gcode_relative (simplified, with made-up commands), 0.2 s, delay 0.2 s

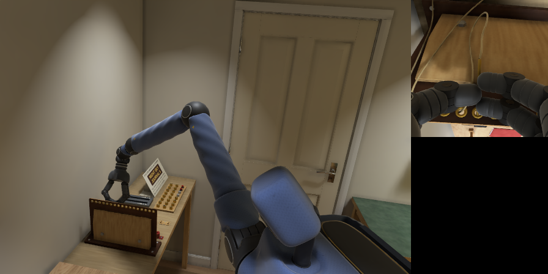R 500 -918 210, 21 45 -87, -91 42 0, 0, tips 0 -9 159, 15 7 160, -15 7 160. Base. Camera 442 475 1073, -26 -91 -33, -97 25 7

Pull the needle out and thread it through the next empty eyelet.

G91 G1 X1.8 Y3.4 Z-3.0 A5.3 B-2.3 C-0.1 S0.0
